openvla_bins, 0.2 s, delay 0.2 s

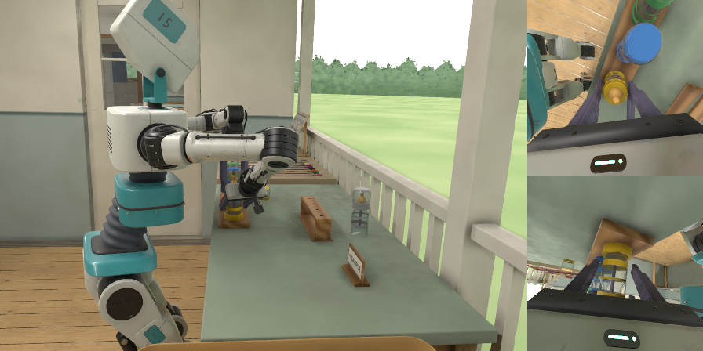R -107 107 1496, -33 39 86, -92 6 -38, 78. L -105 44 1482, -3 98 22, 81 -11 58, 70. Base. Camera 493, 2 -98 -21

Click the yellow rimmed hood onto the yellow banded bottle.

136 124 108 124 127 126 155 128 109 124 128 128 128 140 128 128 128
